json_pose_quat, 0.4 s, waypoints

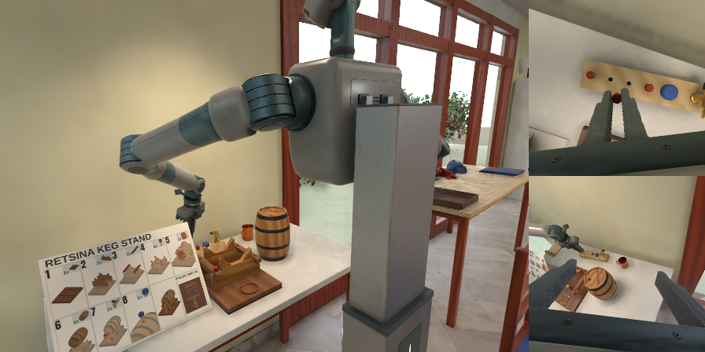R 410 -434 589, 60 54 -59, 36 -84 -40, 128. L 669 207 109, 22 8 -97, 45 -89 3, 15. Base. Camera -463 671 636, 77 -60 -21, -62 -78 -3
{"right": {"position": [0.410, -0.434, 0.589], "rotation": [0.266, -0.887, -0.096, -0.366], "gripper": 0.128}, "left": {"position": [0.669, 0.207, 0.109], "rotation": [0.014, -0.966, -0.230, -0.119], "gripper": 0.015}, "base": [0.000, 0.000, 0.000]}

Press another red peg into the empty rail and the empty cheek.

{"right": {"position": [0.410, -0.434, 0.588], "rotation": [0.265, -0.887, -0.096, -0.366]}, "left": {"position": [0.590, 0.092, 0.154], "rotation": [0.024, -0.882, -0.461, -0.093], "gripper": 0.000}}
